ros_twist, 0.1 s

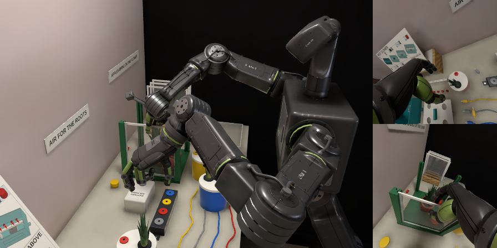R 574 -149 242, 33 -18 -93, -9 -98 16, 24, tips 15 28 124, 24 67 125, 6 67 125, -10 40 66, -22 39 60. L 436 307 328, -1 0 -100, -94 -34 1, 73, tips 15 -3 124, 24 -91 125, 6 -91 125, -10 -40 66, -22 -40 59. Base. Camera 222 964 835, 16 -88 -44, -98 -19 2

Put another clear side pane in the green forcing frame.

right_twist: {linear: {x: 0.007, y: -0.009, z: 0.111}, angular: {x: 0.00, y: 0.00, z: 0.00}}
right_gripper: {position: 0.024}
right_thumb: {thumb_x: 0.000, thumb_y: 0.000, thumb_z: 0.000}
right_index: {index_x: 0.000, index_y: 0.000, index_z: 0.000}
right_middle: {middle_x: 0.000, middle_y: 0.000, middle_z: 0.000}
right_ring: {ring_x: 0.000, ring_y: 0.000, ring_z: 0.000}
right_little: {little_x: 0.000, little_y: 0.000, little_z: 0.000}
left_twist: {linear: {x: 0.000, y: 0.000, z: 0.000}, angular: {x: 0.00, y: 0.00, z: 0.00}}
left_gripper: {position: 0.073}
left_thumb: {thumb_x: 0.000, thumb_y: 0.000, thumb_z: 0.000}
left_index: {index_x: 0.000, index_y: 0.000, index_z: 0.000}
left_middle: {middle_x: 0.000, middle_y: 0.000, middle_z: 0.000}
left_ring: {ring_x: 0.000, ring_y: 0.000, ring_z: 0.000}
left_little: {little_x: 0.000, little_y: 0.000, little_z: 0.000}
cmd_vel: {linear: {x: 0.000, y: 0.000}, angular: {z: 0.00}}
